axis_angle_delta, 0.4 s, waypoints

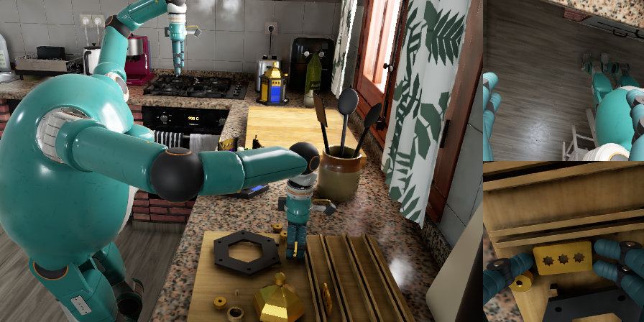R 541 -319 18, 1 1 -100, -24 -97 -1, 59, tips 0 -39 136, 12 37 137, -12 37 137. L 260 355 326, 0 0 -100, 0 -100 0, 126, tips 0 75 145, 12 -74 147, -12 -74 147. Base. Camera 302 -1084 580, 12 91 -40, 99 -12 3

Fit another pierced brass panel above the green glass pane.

right position: 0.0 0.0 -0.2; rotation: 0.55 0.83 0.05 0.5; gripper: 5.4; thumb: 0.0 0.3 -0.3; index: 0.0 -0.5 -0.7; middle: 0.0 -0.5 -0.7
left position: 0.0 0.0 0.0; rotation: 0.22 -0.97 0.03 0.2
base: 0.0 0.0 0.0
